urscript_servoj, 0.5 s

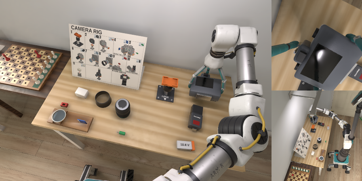R joints 85 55 -57 56 -120 105 8, 649 -539 106, -4 -16 -99, -97 23 0, 139, tips 0 -56 199, 76 42 201, -74 41 201. Torso joints 247. Base. Camera 146 -202 767, 53 4 -85, 11 -99 2
servoj([1.4797, 0.9514, -0.9971, 0.9753, -2.0857, 1.8350, 0.1319])
rq_move(53)
set_thumb([0.000, -0.056, 0.199])
set_index([0.076, 0.042, 0.201])
set_middle([-0.074, 0.041, 0.201])
set_torso([0.247])
set_base([0.000, 0.000, 0.0000])

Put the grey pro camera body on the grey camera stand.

servoj([1.5734, 1.0934, -0.9285, 1.1584, -1.8424, 1.9714, -0.0104])
rq_move(74)
set_thumb([0.000, -0.019, 0.194])
set_index([0.015, 0.010, 0.202])
set_middle([-0.011, 0.013, 0.200])
set_base([0.000, 0.000, 0.0001])
